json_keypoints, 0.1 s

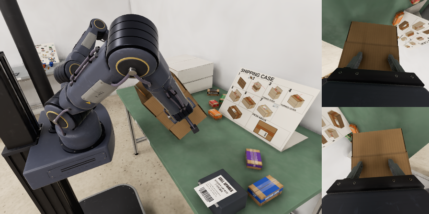R 482 -153 196, 44 71 -55, -84 10 -54, 77. L 520 143 197, 26 -80 -54, 84 -9 54, 77. Base. Camera 131 -784 621, 32 82 -48, 91 -41 -9
{"right": {"points": [429.7, -238.2, 261.3, 522.8, -157.6, 221.6, 441.6, -147.9, 169.4]}, "left": {"points": [489.0, 239.1, 262.2, 560.9, 138.8, 223.1, 479.2, 147.9, 170.9]}, "base": [0.0, 0.0, 0.000]}

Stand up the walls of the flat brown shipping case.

{"right": {"points": [445.2, -238.1, 264.0, 529.1, -157.8, 206.7, 438.5, -144.8, 174.5]}, "left": {"points": [514.0, 226.0, 262.9, 571.5, 124.8, 206.1, 480.6, 138.2, 173.8]}, "base": [0.0, 0.0, -0.001]}
